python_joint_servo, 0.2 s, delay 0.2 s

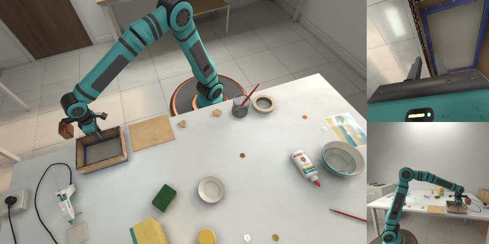R joints 57 14 99 0 68 20, 451 -594 65, 0 0 -100, 97 24 0, 32. Base. Camera 998 -122 890, -56 -5 -82, 5 99 -10
arm.servo_j([0.990, 0.236, 1.723, 0.002, 1.179, 0.341])
arm.gripper.move(0.032)
base.move(0.000, 0.000, 0.000)

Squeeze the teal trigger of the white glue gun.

arm.servo_j([0.888, 0.240, 1.641, -0.188, 1.230, 0.458])
arm.gripper.move(0.039)
